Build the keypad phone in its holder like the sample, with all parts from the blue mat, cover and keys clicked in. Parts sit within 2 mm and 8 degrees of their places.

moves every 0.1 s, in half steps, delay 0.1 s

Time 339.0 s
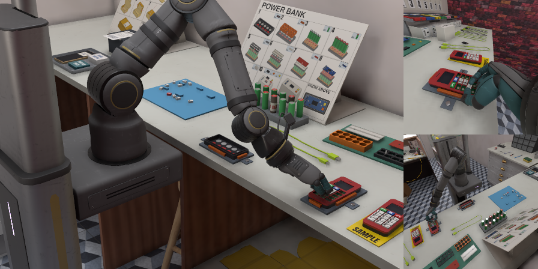C526 R563653502550580533554502416004t515526591i515549592m506537558e492562553

hold
hold
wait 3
R500496500
R500492502
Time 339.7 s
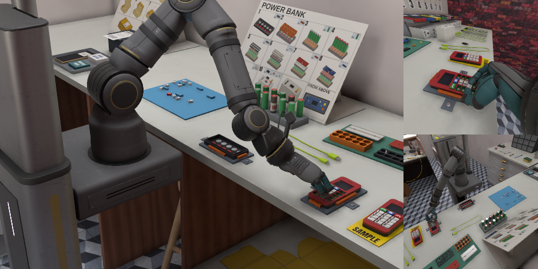C526 R563653502550580533554502416004t515526591i515549592m506537558e492561552

R500488500
R500482500
R502474500
R502464502
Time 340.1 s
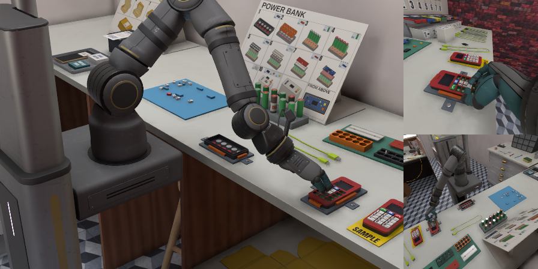C526 R563651502550580533554502416004t515526591i515549592m506537558e490560552

R500460510500496500500
R498460522500490502500
R496468550500480502500
R493478580497468504500
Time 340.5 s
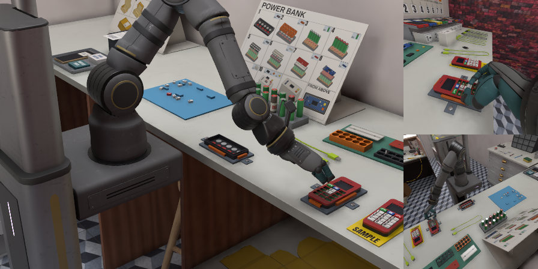C526 R563646503549580534555502417004t515526591i515549592m506537558e486555550

R491488616497454504500
R488494644497442506500
R483498661497434506500
R480498669495432505500
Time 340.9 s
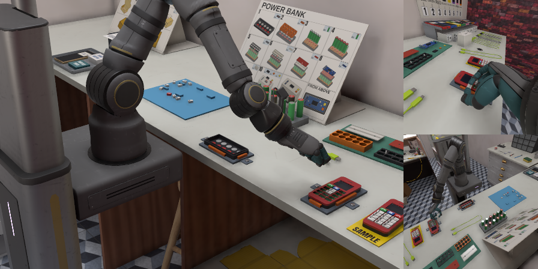C526 R561643518540582542571502429004t515526591i515549592m506537558e479551550

R476498668495432505500
R472498668493434505500
R466500663493436503500
R461500658493438503500
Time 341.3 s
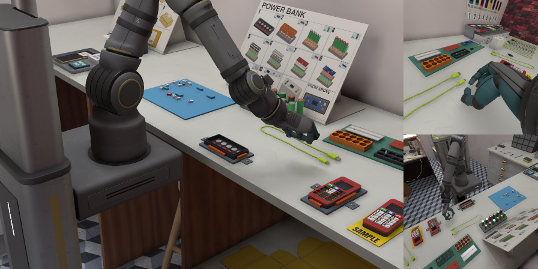C526 R557643544521584550591502459004t515526591i515549592m506537558e472548550

R456500653495440503500
R451498648493444503500
R443498643493448503500
R438498638494450501500
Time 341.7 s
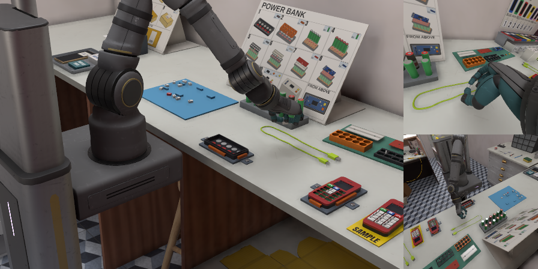C526 R550643568503586551599503490004t515526591i515549592m506537558e469547551

R431500630494454501500
R426500625494456501500
R419498618494460501500
R414498613492462499500
